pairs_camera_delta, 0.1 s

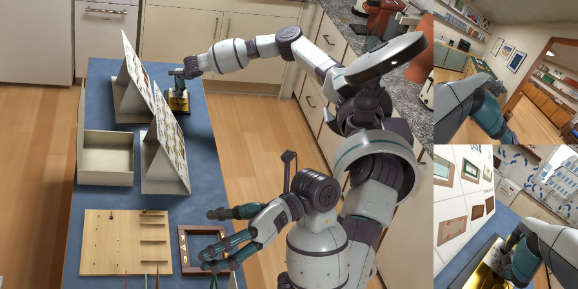R -185 -253 2579, -17 75 64, -21 -66 72, 0, tips 24 42 134, 27 68 136, 9 55 86. L -12 186 1095, -95 22 20, 7 -48 87, 119, tips 21 14 152, 30 -130 154, 6 -130 154. Base. Camera 1396, 15 -80 -58

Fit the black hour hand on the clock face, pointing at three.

R: position x=+1 y=+1 z=+1 rotation rx=-1.4 ry=+8.0 rz=+5.1 grip=+1 thumb thumb_x=+0 thumb_y=+3 thumb_z=-1 index index_x=+0 index_y=-2 index_z=-1 middle middle_x=+0 middle_y=+0 middle_z=+0 | L: position x=+0 y=+0 z=+0 | base forward=+0 left=+0 turn_left=+0.0
